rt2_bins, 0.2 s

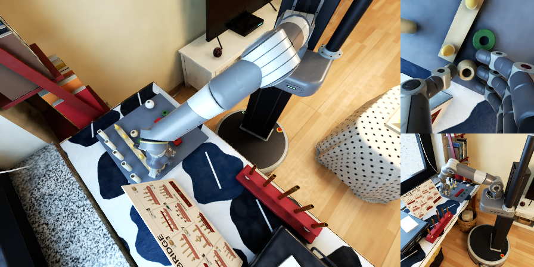R 664 -240 41, 4 -16 -99, -98 -20 -1, 30, tips 0 -28 176, 30 22 178, 0 25 179, -30 23 178. Base. Camera 792 99 831, -39 -30 -87, -55 83 -4

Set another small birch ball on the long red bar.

0 128 128 128 128 128 128 228 128 125 128 128 131 128 128 131 127 128 126 128 128 128 128
